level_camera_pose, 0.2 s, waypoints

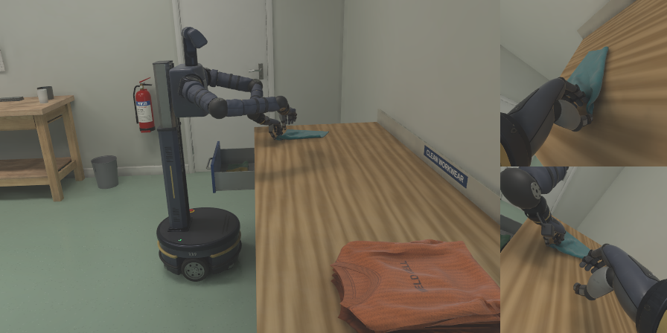R 165 540 2110, 10 94 32, 30 -34 89, 36, tips 15 21 124, 21 72 125, 4 72 125, -13 73 121, -28 74 109. L 131 663 2331, 22 96 16, -80 27 -53, 25, tips 15 -27 125, 21 -67 125, 4 -67 125, -12 -66 122, -28 -68 109. Base. Camera 1490, -2 34 94, 100 4 0
R541635778510594532530466589036t500500500i500500500m500500500r500500500l500500500 L533666833522596516420527447025t500500500i500500500m500500500r500500500l500500500 B500500500

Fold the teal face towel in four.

L531665832522596516420527447031t500504500i500496500m500496500r500496500l500495500
